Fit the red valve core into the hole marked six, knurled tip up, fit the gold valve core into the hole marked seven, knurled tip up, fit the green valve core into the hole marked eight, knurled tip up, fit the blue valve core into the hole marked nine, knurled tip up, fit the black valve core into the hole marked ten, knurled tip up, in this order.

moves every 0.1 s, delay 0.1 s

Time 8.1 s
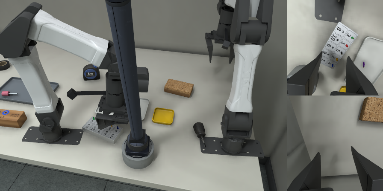C541 R576634460499600498400499508075 L466649392494600498522504597060

L496497504499480498500
L498499505500481497491
L496500505500481498500
L495500504499480499491
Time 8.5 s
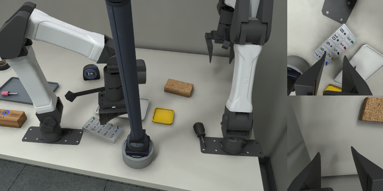C541 R576634460499600498400499508075 L465648394498600496493504600043

L495500504499480499500
L496500504500480498491
L496500504500481498500
L496500504499481498491
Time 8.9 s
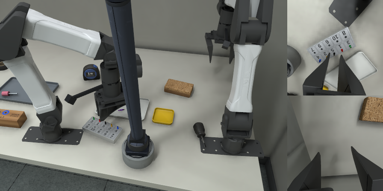C541 R576634460499600498400499508075 L464648395500600496470504595025

L496501505499480499500
L496502504499480498500
L497502503500481498500
L497503503500482498500
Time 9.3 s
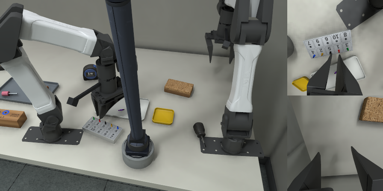C541 R576634460499600498400499508075 L463648397503600495447505584016

L498507503499488500500
L497509503499496501500
L498508501
L499505500499500501500
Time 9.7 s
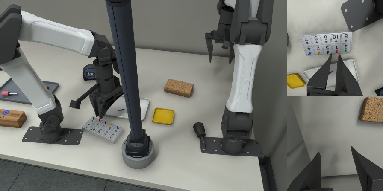C541 R576634460499600498400499508075 L462650398503600496437505577016

L499503500
hold
hold
L499505501499498501500
L498509503499497501500
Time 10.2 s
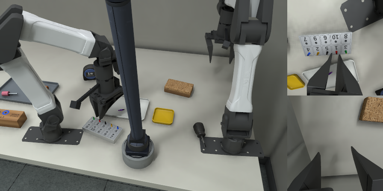C541 R576634460499600498400499508075 L462651398503600495436505577016

L497511502
L498512501499499500497
L499511500
L499509500
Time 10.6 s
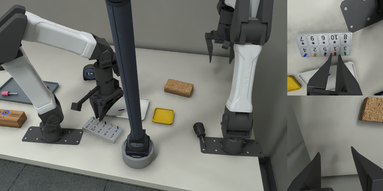C541 R576634460499600498400499508075 L461654399503600495435505575014

L499506499
hold
hold
L499502499499500501487
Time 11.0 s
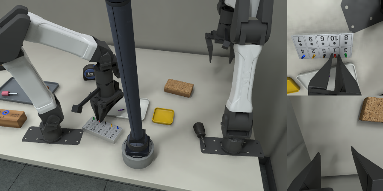C541 R576634460499600498400499508075 L461656399503600495434506575013

hold
hold
hold
hold
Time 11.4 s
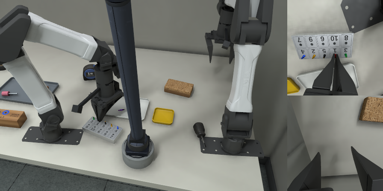C541 R576634460499600498400499508075 L461656399503600495434506575004

hold
L501495500500500499500
L503487500501500498500
L504481498501501498500
L504478495
L505479485500501499500
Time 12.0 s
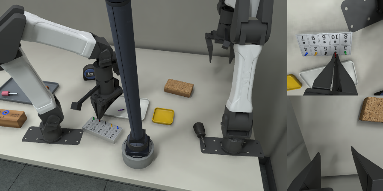C541 R576634460499600498400499508075 L461652399503600495435506576004

L505482478
L503494478499501501500
L501505484499501502500
L500510489
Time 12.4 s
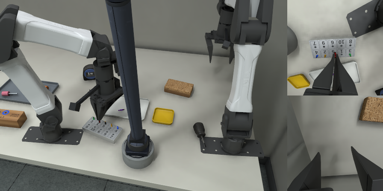C541 R576634460499600498400499508075 L463648391503600495436506577004

L499512493499500502500
L498509496
hold
L499502498500500501500
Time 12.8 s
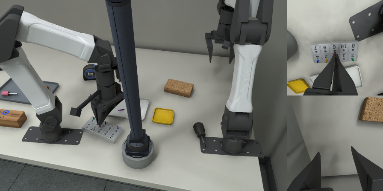C541 R576634460499600498400499508075 L463650390501600494436505577004

hold
hold
L500504499
L501507499
L501509499
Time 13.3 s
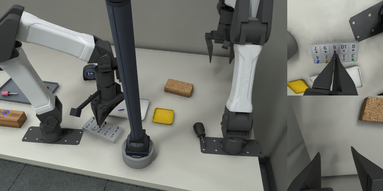C541 R576634460499600498400499508075 L463651389501600494436505577004

L500509499
L500509500
L499509500
L499510499
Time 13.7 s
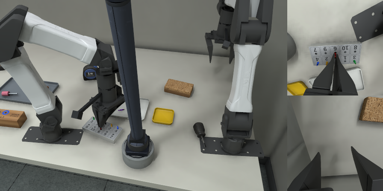C541 R576634460499600498400499508075 L464653390501600494436505577004

L499510499
L499508499
hold
hold
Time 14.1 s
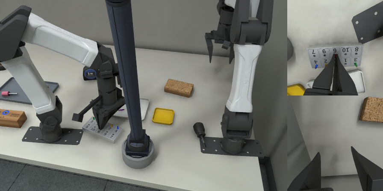C541 R576634460499600498400499508075 L464656390501600495436505577004

L499504499500500500512
hold
hold
hold
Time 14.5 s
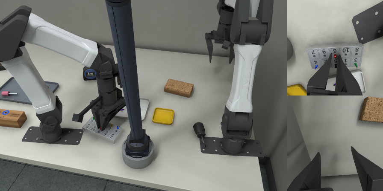C541 R576634460499600498400499508075 L464656390501600495436505577016

L500497499
L502487500500500498500
L506481501
L511482503500499498500
L516487505
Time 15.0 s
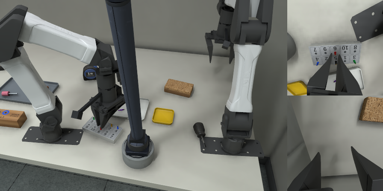C541 R576634460499600498400499508075 L465651390502600495436505576016

L520494506500499499500
L520499506500499499500
L517501505
L512504504
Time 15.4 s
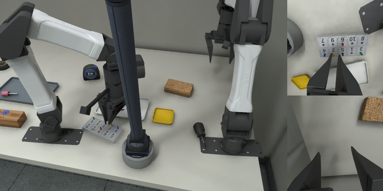C541 R576634460499600498400499508075 L471650392503600495435506576016

L505507503500498500500
L500507503
L498505502499499501500
hold
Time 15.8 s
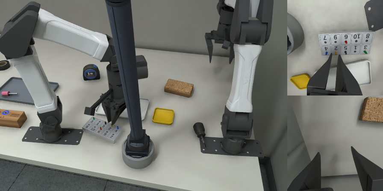C541 R576634460499600498400499508075 L472652393503600495434506575016

hold
L499502500
L499504500501501501500
L499508500502504501500
L499511500502505501497
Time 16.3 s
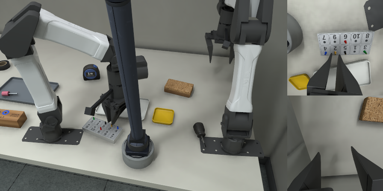C541 R576634460499600498400499508075 L472652393503600496435505576016

L499512500
L499509500
L499506500
hold
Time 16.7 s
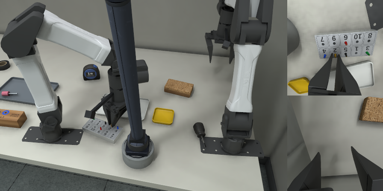C541 R576634460499600498400499508075 L473655393503600497437504578013

hold
L498503500500501501487
hold
hold
hold
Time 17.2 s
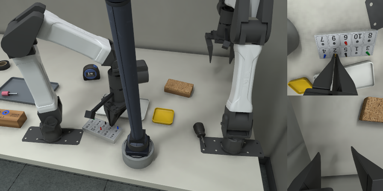C541 R576634460499600498400499508075 L473655393503600497437504578004

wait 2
L501495500501501500500
L503487500501501498500
L504480500
L504477497501500497500
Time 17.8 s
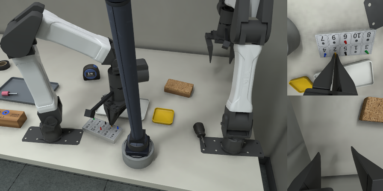C541 R576634460499600498400499508075 L473652393503600497438504578004

L506478487500500498500
L506482478500500499500
L504494478500500501500
L502506483500499502500
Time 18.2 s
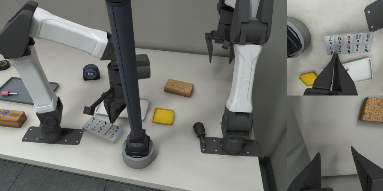C541 R576634460499600498400499508075 L474647388503600497438504578004

L500511490
L499512494500500502500
L498509497
hold
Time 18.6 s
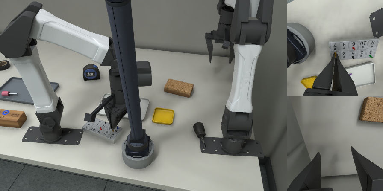C541 R576634460499600498400499508075 L475649384502600497437504578004

hold
hold
L499505499
L499507499
L498509499
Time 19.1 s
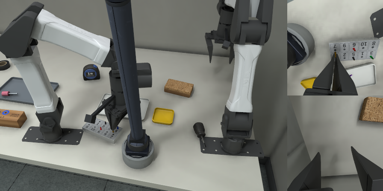C541 R576634460499600498400499508075 L475650384502600497437504578004

L498510499
L499510500
L499510500
L499510500
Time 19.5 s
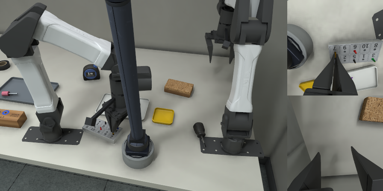C541 R576634460499600498400499508075 L475653384502600497437504578004

L498510500
L498508500
hold
hold
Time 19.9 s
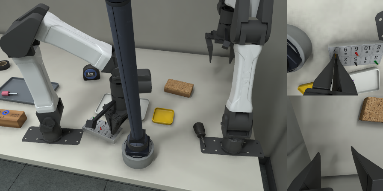C541 R576634460499600498400499508075 L475655384502600497437504578004

L499504500500501501512
hold
hold
hold
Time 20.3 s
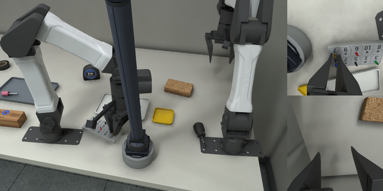C541 R576634460499600498400499508075 L475655384502600496438504578016

L500497500500500500500
L502488500501501498500
L498481504
L490481512500499498500
L479487519
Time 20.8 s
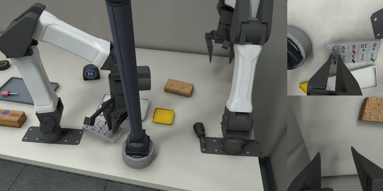C541 R576634460499600498400499508075 L473651386502600497438504578016

L472493527501499499500
L468498529
L466501529
L471502525500501500500
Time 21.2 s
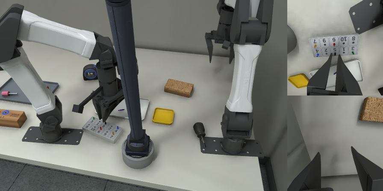C541 R576634460499600498400499508075 L464649395504600498437504577016

L479503518501501499500
L487505511
L492509505499500502500
L496509502
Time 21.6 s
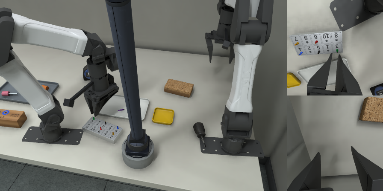C541 R576634460499600498400499508075 L456651402504600498438504578016

hold
hold
hold
L498507500
L497511500499499501497
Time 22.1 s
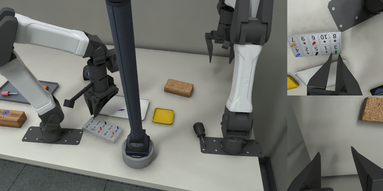C541 R576634460499600498400499508075 L456652402503600498437503578016

L497512500
L498510500
L499507500
hold
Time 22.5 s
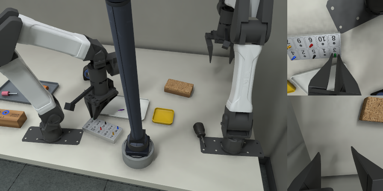C541 R576634460499600498400499508075 L456656402503600498437503577013

L499503499
L499502499499500501488
hold
hold
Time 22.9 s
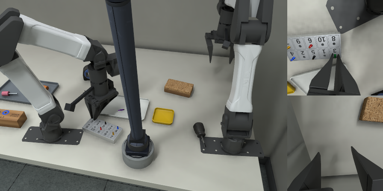C541 R576634460499600498400499508075 L456656402502600498437503577004

L499502500500500500500
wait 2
L500495500500500499500
L501487501501500498500
L502481500501501498500
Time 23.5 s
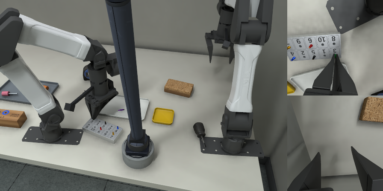C541 R576634460499600498400499508075 L455655402502600498437503577004

L502478498501502498500
L496481491500502499500
L490486485500501500500
L490494485
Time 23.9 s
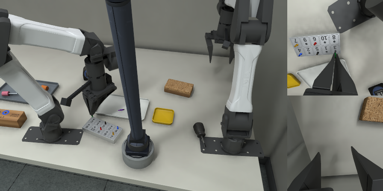C541 R576634460499600498400499508075 L454648400503600498438504579004

L494503488
L496511491499500501500
L497513494499501502500
L498509497499500502500
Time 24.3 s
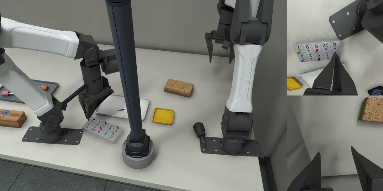C541 R576634460499600498400499508075 L453650396503600498438504579004

hold
hold
hold
L499505498
L499507498500501501500
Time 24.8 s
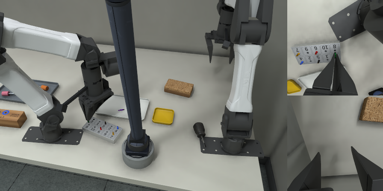C541 R576634460499600498400499508075 L453651395502600497438504579004

L499508498
L500508499
L500509499
L500510499
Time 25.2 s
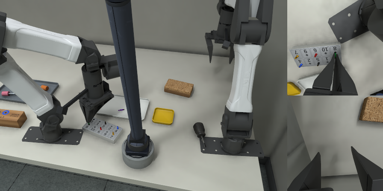C541 R576634460499600498400499508075 L453653395502600497439503579004

L499510500
L499509500
L500507500
hold
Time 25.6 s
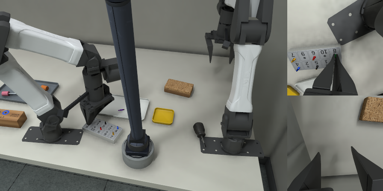C541 R576634460499600498400499508075 L453656395502600498439503579004

hold
L500504500500500500512
hold
hold
hold
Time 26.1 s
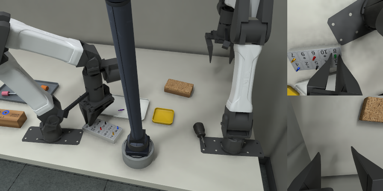C541 R576634460499600498400499508075 L453656395502600498439503579016

L499501500
L501493500500500499500
L504484500
L512480499
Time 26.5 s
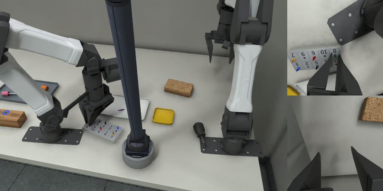C541 R576634460499600498400499508075 L452654395501600497439503579016

L522483496500500500500
L535490493499500500500
L545496492
L547498491500499499500
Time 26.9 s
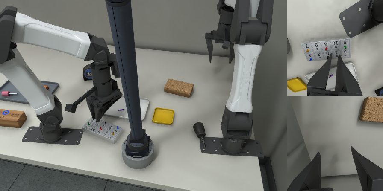C541 R576634460499600498400499508075 L462650394502600497439504579016

L543500491
L533501494
L523503496
L511506496500499500500
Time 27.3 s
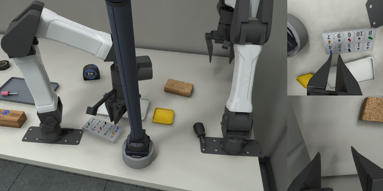C541 R576634460499600498400499508075 L477650391502600497438504579016

L503508496500499501500
L500506497500500501500
hold
hold
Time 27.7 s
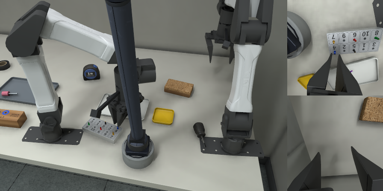C541 R576634460499600498400499508075 L478651390502600497438504578016

hold
L499508500
L499512500500500501497
L499514500
L499512500
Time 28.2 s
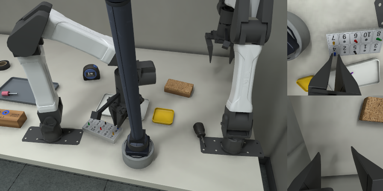C541 R576634460499600498400499508075 L478654390502600497438504578013

L499509500
hold
hold
L498503500500500501487
hold
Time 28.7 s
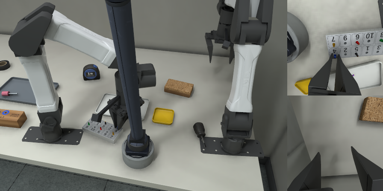C541 R576634460499600498400499508075 L478656390502600497438504578013

L499503499
hold
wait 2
L500495501500500500500
L501488501500500498500
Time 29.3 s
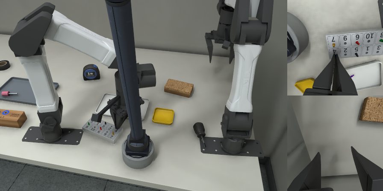C541 R576634460499600498400499508075 L478655390502600497438504578003

L502481500
L500477499
L494479497500500499500
L486485495500500500500
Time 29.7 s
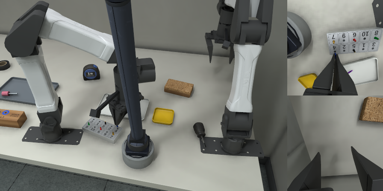C541 R576634460499600498400499508075 L477650390503600497438504578003

L483490494
L481495494
L483501494
L487506495500499500500
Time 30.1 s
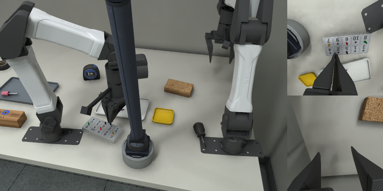C541 R576634460499600498400499508075 L471647388503600497438504578003

L491511496500499501500
L495513496500500502500
L498509497
hold
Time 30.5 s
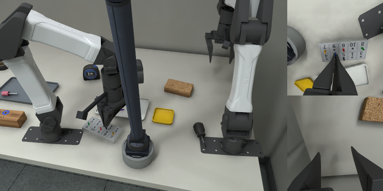C541 R576634460499600498400499508075 L469650387502600497438504578003

hold
hold
L499505499
L499508498500501501500
L499509498
